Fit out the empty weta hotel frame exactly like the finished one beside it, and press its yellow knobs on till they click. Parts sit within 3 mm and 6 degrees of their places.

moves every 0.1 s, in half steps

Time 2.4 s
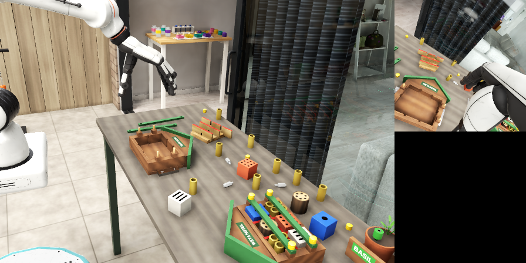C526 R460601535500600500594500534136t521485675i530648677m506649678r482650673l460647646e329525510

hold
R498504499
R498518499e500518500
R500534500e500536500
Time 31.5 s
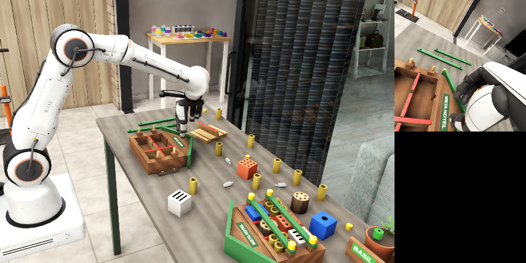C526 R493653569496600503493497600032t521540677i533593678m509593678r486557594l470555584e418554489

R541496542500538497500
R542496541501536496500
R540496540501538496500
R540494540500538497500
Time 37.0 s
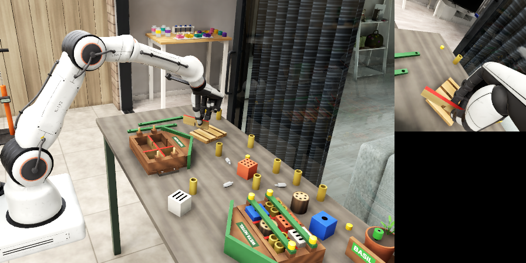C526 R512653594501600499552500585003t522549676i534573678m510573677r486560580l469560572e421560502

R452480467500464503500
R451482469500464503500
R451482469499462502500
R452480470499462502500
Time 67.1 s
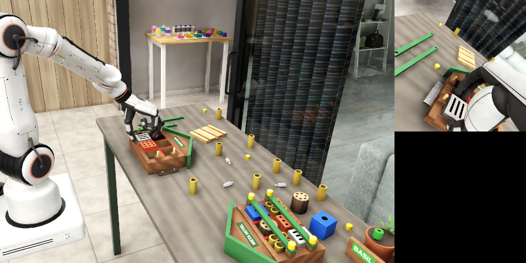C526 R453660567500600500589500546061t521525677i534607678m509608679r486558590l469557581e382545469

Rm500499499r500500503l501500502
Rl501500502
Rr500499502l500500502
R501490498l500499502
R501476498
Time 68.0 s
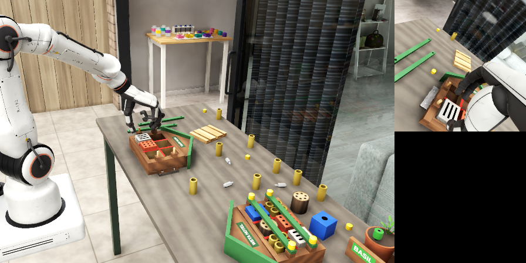C526 R453650567501600500589500545060t521525677i534607678m509607678r486557594l470555585e380545464

R501474498
R501488498
hold
hold
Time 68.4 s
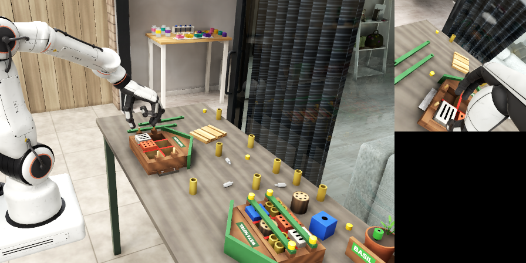C526 R453646567500600500589500546060t521525677i534607678m509607678r486557594l470555585e379545463

hold
B501497500
B504488500
B509475500
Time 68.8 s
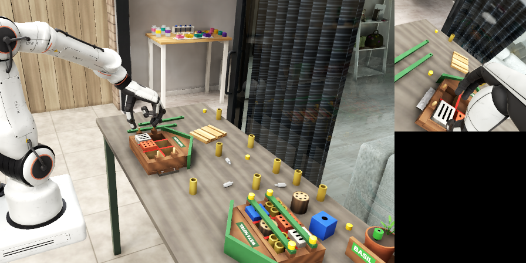C526 R454646566501600499589500546060t521525677i534607678m509607678r486557594l470555585e381545462

B513462500
B517452500
B519445500
B520443500
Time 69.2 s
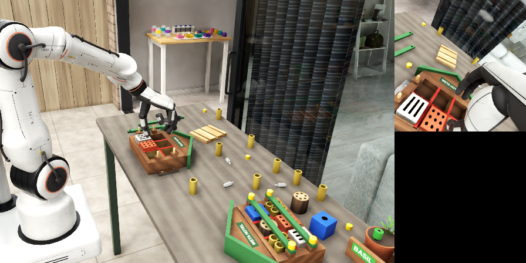C526 R472646549500600500589500545060t521525677i534607678m509607678r486557594l470555585e395545447

B519444500
B518448500
B516454500
B513465500
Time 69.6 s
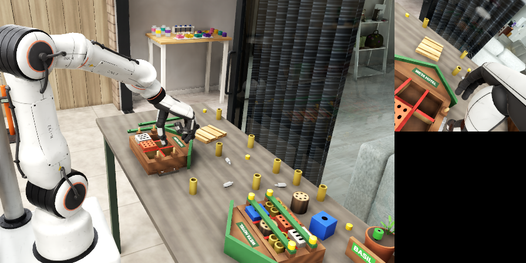C526 R488646532500600500589500546060t521525677i534607678m509607678r486557594l470555585e413545430

B508477500
B503490500
hold
hold
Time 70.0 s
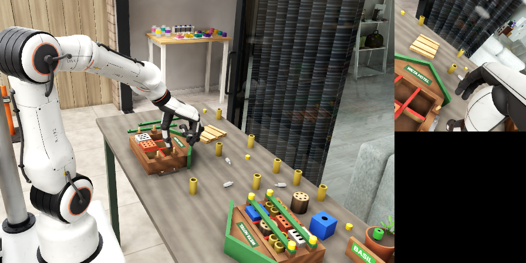C526 R491646530500600500589500546060t521525677i534607678m509607678r486557594l470555585e417545426

hold
hold
R522500487t500498500i500502500m500503500
R546500474500502500500t500493500i500508500m500508500
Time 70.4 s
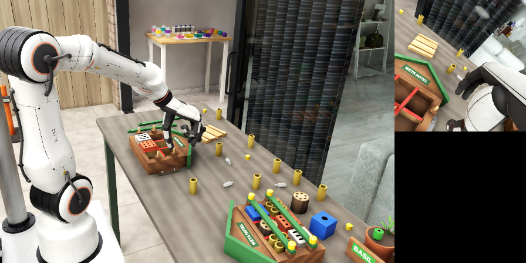C526 R494647528500600500589500546063t521524677i534608678m509608678r486557594l470555585e417545426

R563502465500510500500t500492500i500508500m500508500
R574502460500520500500
R587504452500526500500
R595506448501528498500
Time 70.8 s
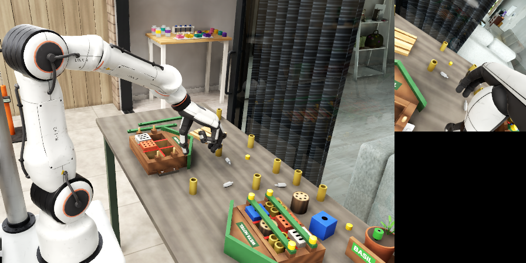C526 R511647519499600500595501532076t521518677i534615678m509615678r486557594l470555585e419545430

R599504446500528497500
R598504448500526497500
R598504448500528497500
R598506448498528496500
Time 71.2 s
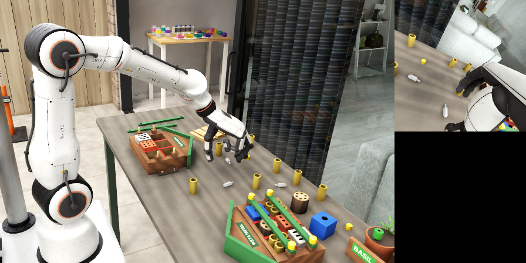C526 R532649509499600501599501512077t521518677i534615678m509615678r486557594l470555585e426545437

R598506448498528496500
R599506446498528499500
R597504445498528499500
R596504447498528496500
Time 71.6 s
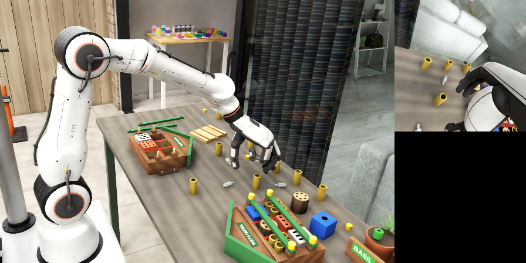C526 R554650498498600500600502492077t521518677i534615678m509615678r486557594l470555585e438547444

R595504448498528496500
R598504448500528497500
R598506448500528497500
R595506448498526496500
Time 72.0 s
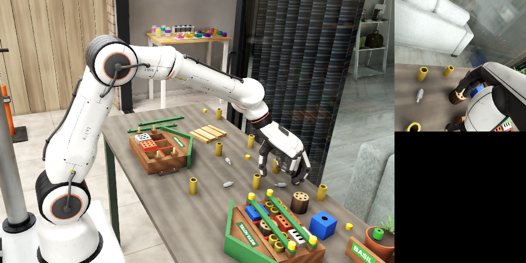C526 R575651487498600501596502471077t521518677i534615678m509615678r486557594l470555585e453552448

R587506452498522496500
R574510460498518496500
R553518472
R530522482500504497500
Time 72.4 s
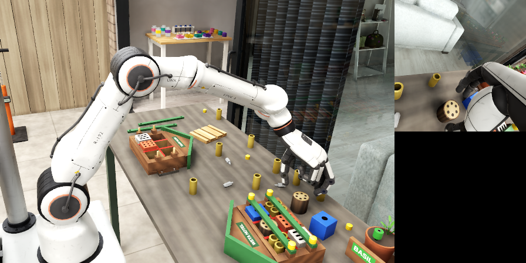C526 R589655480499600500592501462077t521518677i534615678m509615678r486557594l470555585e465559451

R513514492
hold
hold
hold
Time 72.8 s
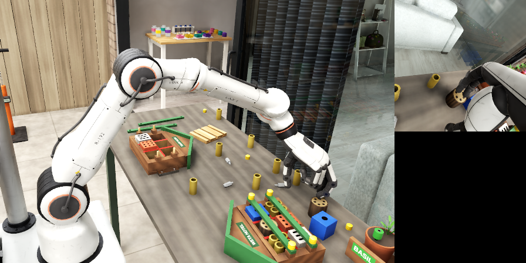C526 R591656479500600500592500461077t521518677i534615678m509615678r486557594l470555585e467560451

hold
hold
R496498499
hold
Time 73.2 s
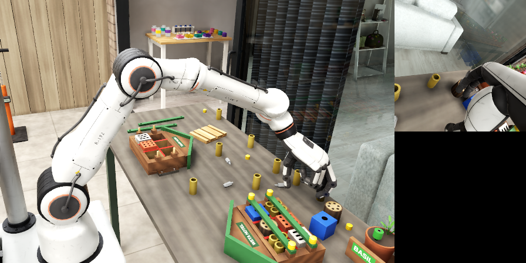C526 R590656479500600500592500461077t521518677i534615678m509615678r486557594l470555585e467560451

R497498500
hold
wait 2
R513496489
R533496479
